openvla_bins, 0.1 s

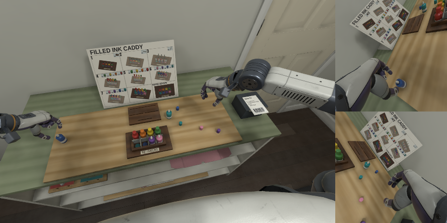R 181 -50 646, 0 60 80, -61 -64 48, 40, tips 15 19 125, 23 74 125, 6 74 125, -10 40 66, -22 39 59. L -478 83 630, 0 60 80, -46 71 -54, 26, tips 15 -18 125, 15 -75 125, 6 -43 74, -10 -40 66, -21 -39 60. Base. Camera 1449, 0 -60 -80

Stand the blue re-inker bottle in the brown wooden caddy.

128 128 128 128 128 128 105 128 128 128 128 128 128 128 128 128 128 128 128 128 128 128 128 134 134 128 129 129 69 128 128 128 128 128 128 128 128 128 128 128 128 128 128 128 128 128 128
